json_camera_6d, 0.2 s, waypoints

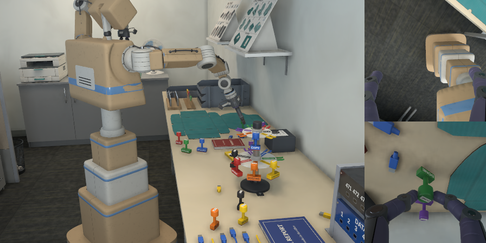R 324 -4 1883, 45 85 27, -2 -30 95, 18, tips 0 -17 146, 0 17 146. L -334 -396 2066, 2 96 29, 65 21 -73, 126, tips 0 75 146, 0 -74 147. Base. Camera 635, -3 -96 -29
{"right": {"position": [0.324, -0.004, 1.883], "rotation": [-0.894, 0.432, 0.117, -0.019, -0.298, 0.954], "gripper": 0.018, "thumb": [0.000, -0.017, 0.146], "index": [0.000, 0.017, 0.146]}, "left": {"position": [-0.334, -0.396, 2.066], "rotation": [0.757, -0.209, 0.619, 0.653, 0.207, -0.728], "gripper": 0.126, "thumb": [0.000, 0.075, 0.146], "index": [0.000, -0.074, 0.147]}, "base": [0.000, 0.000, 0.000]}

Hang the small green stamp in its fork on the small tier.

{"right": {"position": [0.311, -0.038, 1.871], "rotation": [-0.895, 0.429, 0.124, -0.010, -0.298, 0.955], "gripper": 0.003, "thumb": [0.000, -0.008, 0.143], "index": [0.000, 0.005, 0.141]}, "left": {"position": [-0.335, -0.396, 2.066], "rotation": [0.757, -0.210, 0.619, 0.653, 0.207, -0.728], "gripper": 0.126, "thumb": [0.000, 0.075, 0.146], "index": [0.000, -0.074, 0.147]}, "base": [0.000, 0.000, 0.000]}
